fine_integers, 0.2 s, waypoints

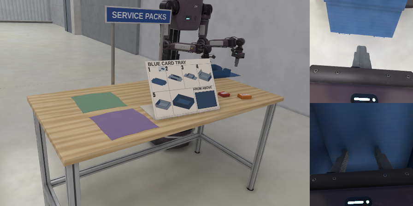R 359 -3 15, 0 0 -100, 99 -10 0, 59. L 416 354 74, 0 0 -100, -100 10 0, 0. Base. Camera 1780 -1538 533, -75 55 -37, 57 82 7
35875,-286,1473,-23300,-21072,-4,5945,41555,35419,7437,-21092,23278,-33,0,0,0,0

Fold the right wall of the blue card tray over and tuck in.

35821,-352,147,-23241,-21122,32,5971,41622,35452,7347,-21089,23254,24,0,1,-2,-2
